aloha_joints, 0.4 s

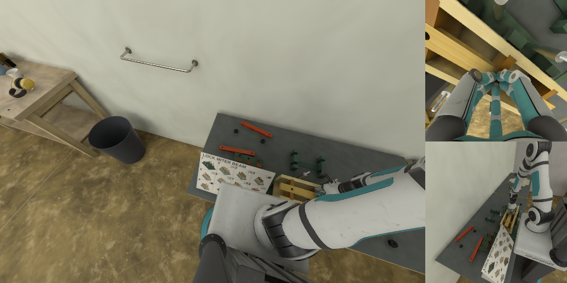R joints 52 24 135 0 21 57, 284 -287 181, 0 0 -100, -32 -95 0, 10, tips 0 -12 145, 12 -3 146, 8 10 146, -8 10 146, -12 -3 147. Torso joints 820. Base. Camera 5 204 950, 48 15 -86, 29 -96 0
[0.909, 0.414, 2.351, -0.002, 0.374, 0.990, 0.06, 0.000, -0.012, 0.145, 0.012, -0.003, 0.146, 0.008, 0.010, 0.146, -0.008, 0.010, 0.146, -0.012, -0.003, 0.147, 0.820, 0.000, 0.000, 0.000]

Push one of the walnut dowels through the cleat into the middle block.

[0.908, 0.413, 2.351, -0.001, 0.374, 0.990, 0.16, 0.000, -0.021, 0.146, 0.019, -0.006, 0.146, 0.012, 0.016, 0.145, -0.013, 0.017, 0.146, -0.020, -0.006, 0.146, 0.820, 0.000, 0.000, 0.000]
